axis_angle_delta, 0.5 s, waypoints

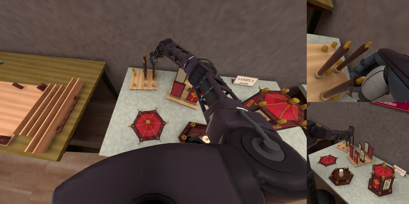R 679 -137 182, 0 0 -100, 93 38 0, 12, tips 13 24 104, 20 48 105, 5 48 105, -8 34 49, -18 33 45. Base. Camera 115 -15 693, 46 -10 -88, -21 -98 0

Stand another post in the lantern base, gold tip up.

position: 0.0 0.0 4.0; gripper: 0.0; thumb: 0.1 1.1 -0.3; index: -0.1 -0.5 -0.2; middle: 0.0 -0.6 -0.3; ring: -0.1 0.1 -0.2; little: 0.0 0.1 -0.2
base: 0.0 0.0 0.0
